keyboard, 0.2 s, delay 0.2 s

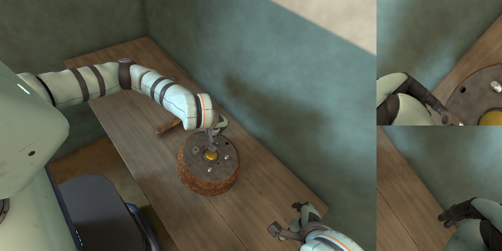R 308 500 67, 0 100 0, 67 0 74, 81, tips 13 -8 104, 18 86 105, 3 86 106. L 130 492 307, -1 100 0, -79 -1 -61, 9, tips 13 -23 104, 13 -52 106, 6 -37 60. Base. Camera 632, 8 82 57, 100 -10 0

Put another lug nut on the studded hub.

L> d1 f4 x3 middle 0 0 1
